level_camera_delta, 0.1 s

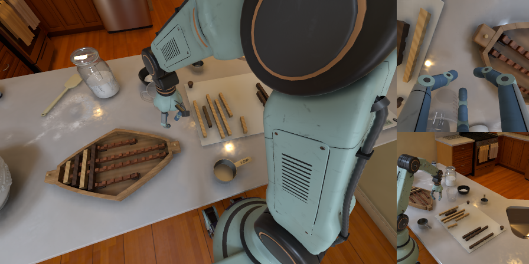R -106 496 360, -5 100 -1, -97 -5 -24, 38, tips 0 -20 147, 26 16 147, -26 15 147. Base. Camera 596, 0 86 52, 100 0 0

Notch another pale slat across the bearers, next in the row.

R553504532501500496499t500500500i500500500m500500500 B500500500
